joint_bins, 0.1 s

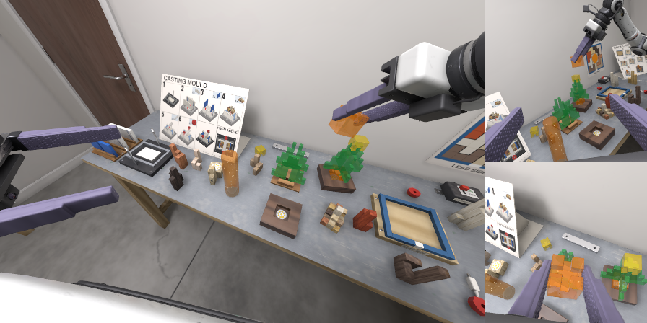R joints 72 43 -35 122 -111 101 58, 502 -160 327, 61 29 -74, 16 -96 -25, 44. L joints -14 29 68 144 -54 86 -28, 282 247 340, 58 -80 -14, -81 -58 -4, 128. Torso joints 387. Base. Camera 149 14 516, 68 12 -72, 18 -98 0

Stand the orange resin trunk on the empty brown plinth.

147 123 107 136 132 132 154 67 129 130 129 128 129 127 130 255 126 128 128 128
